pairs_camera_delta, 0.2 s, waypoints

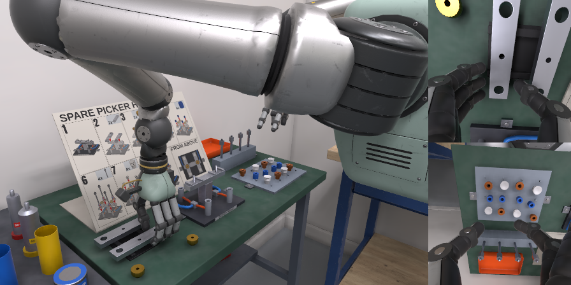R 212 -63 1057, -2 94 34, -55 27 -79, 42, tips 0 -32 145, 23 102 130, 0 29 146, -23 102 130. L -137 198 743, -5 96 28, -76 -22 62, 40, tips 0 30 144, 23 -28 147, 0 -28 147, -23 -28 147. Base. Camera 463, 2 -94 -33

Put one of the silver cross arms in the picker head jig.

R: position x=+0 y=+0 z=+0 grip=+1 thumb thumb_x=+0 thumb_y=+0 thumb_z=+0 index index_x=+0 index_y=+2 index_z=-1 middle middle_x=+0 middle_y=+0 middle_z=+0 ring ring_x=+0 ring_y=+2 ring_z=-1 | L: position x=+1 y=+2 z=+1 rotation rx=-0.2 ry=+0.1 rz=-0.3 grip=-5 thumb thumb_x=+0 thumb_y=-3 thumb_z=+1 index index_x=+0 index_y=+4 index_z=+0 middle middle_x=+0 middle_y=+4 middle_z=+0 ring ring_x=+0 ring_y=+4 ring_z=+0 | base forward=+0 left=+0 turn_left=+0.0
